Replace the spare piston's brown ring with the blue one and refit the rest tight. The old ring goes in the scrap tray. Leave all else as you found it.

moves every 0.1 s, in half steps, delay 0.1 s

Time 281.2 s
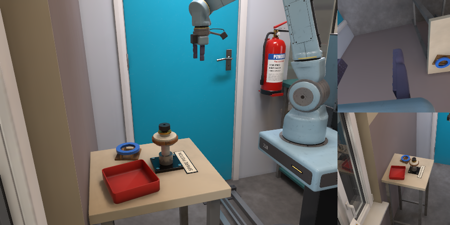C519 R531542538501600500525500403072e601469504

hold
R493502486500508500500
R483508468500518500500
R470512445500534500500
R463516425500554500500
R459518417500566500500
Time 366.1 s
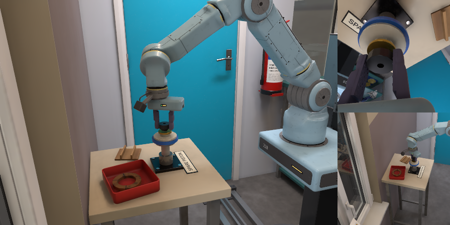C519 R488580449501600500408501539034e558492464

R514500514500618503510
R511500509500582503509
R505500507502534501500
hold
hold
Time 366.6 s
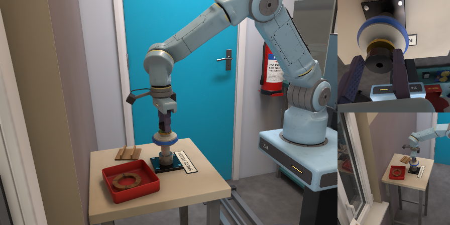C519 R490580452500600500467500594043e562491458

hold
hold
hold
R493500496500452500500
R485500493500404500500e482502534
R485500490500386500500
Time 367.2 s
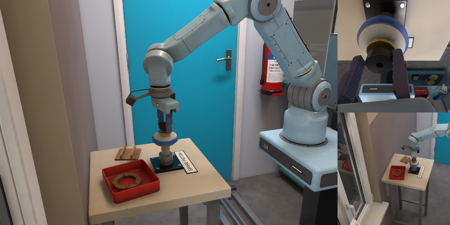C519 R489580451500600500444500583043e561491459

R489500485500386500500
R492500481500384500500
R495500481501382498500
R501500480501382498500
R505502481500382500500
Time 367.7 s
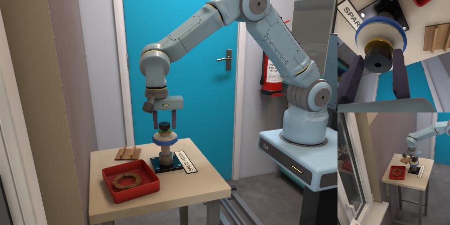C519 R487580447500600500401500488043e557492467

R511502483500382500500
R514500486500382500500
R517500488500382500500e495496532
R516500493500382500500e495496535
R518498497502384501500e497496532
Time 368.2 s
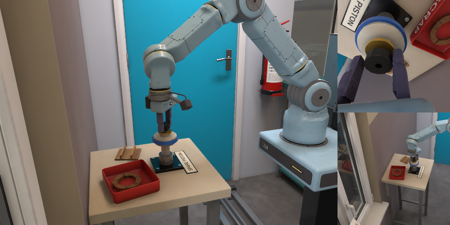C519 R490580443500600500468500405043e555492474

R520500501502388501500
R519500505500388500500
R516500508500388500500
R514500511500388500500
R511500515500392500500
